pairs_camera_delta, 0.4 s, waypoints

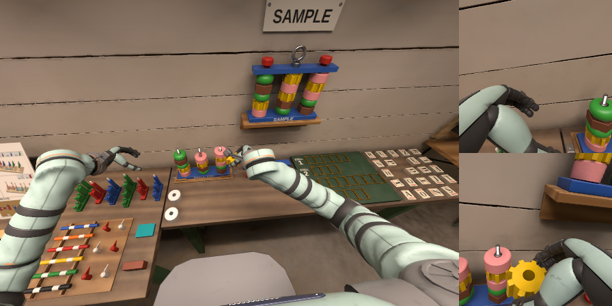R 20 22 572, -52 37 77, 44 -66 61, 45, tips 13 8 105, 18 68 105, 4 61 105. L -329 29 544, 51 36 78, 45 66 -60, 60, tips 13 -3 105, 18 -76 106, 4 -76 105. Base. Head -6 46. Camera 633, 0 -67 -74

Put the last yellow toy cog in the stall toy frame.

R: position x=-143 y=-63 z=+25 rotation rx=+0.5 ry=+12.5 rz=+13.3 grip=-14 thumb thumb_x=+1 thumb_y=+23 thumb_z=-3 index index_x=+0 index_y=-14 index_z=-2 middle middle_x=+0 middle_y=-8 middle_z=-2 | L: position x=-1 y=+1 z=+0 grip=+1 thumb thumb_x=+0 thumb_y=+0 thumb_z=+0 index index_x=+0 index_y=+0 index_z=+0 | base forward=+0 left=+0 turn_left=+0.0
